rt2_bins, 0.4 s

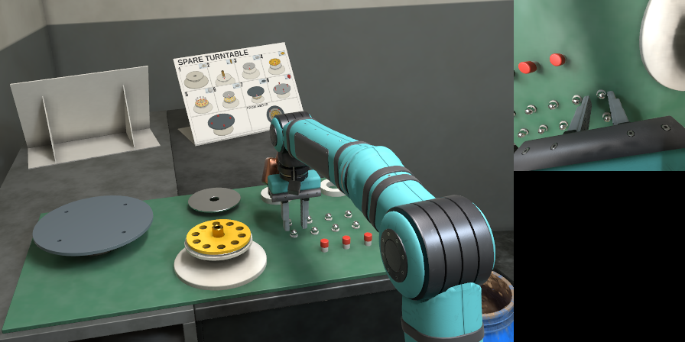R 756 -63 43, 0 0 -100, 19 98 0, 30. Camera -316 416 701, 86 -31 -41, -37 -93 -5

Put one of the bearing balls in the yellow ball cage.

0 130 129 123 128 128 128 185
